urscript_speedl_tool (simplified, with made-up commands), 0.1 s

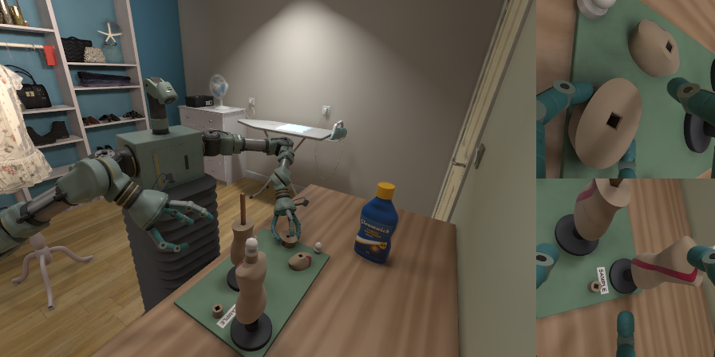R -182 380 522, 74 66 12, 34 -21 -92, 103, tips 0 -74 147, 60 35 147, -31 18 147. L 98 595 807, 14 69 -71, 13 -73 -67, 74, tips 0 51 147, 37 -21 147, -37 -19 148. Base. Camera 647, 1 40 92, 100 -3 0

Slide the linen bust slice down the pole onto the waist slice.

right: speedl(in_tool([0.000, 0.000, 0.000, 0.00, 0.00, 0.00]), a=5)
right: rq_move(69)
right: set_thumb([0.000, 0.000, 0.000])
right: set_index([0.000, 0.000, 0.000])
right: set_middle([0.000, 0.000, 0.000])
left: speedl(in_tool([0.000, 0.000, 0.000, 0.00, 0.00, 0.00]), a=5)
left: rq_move(149)
left: set_thumb([0.000, 0.000, 0.000])
left: set_index([0.000, 0.000, 0.000])
left: set_middle([0.000, 0.000, 0.000])
set_base([0.000, 0.000, 0.00])
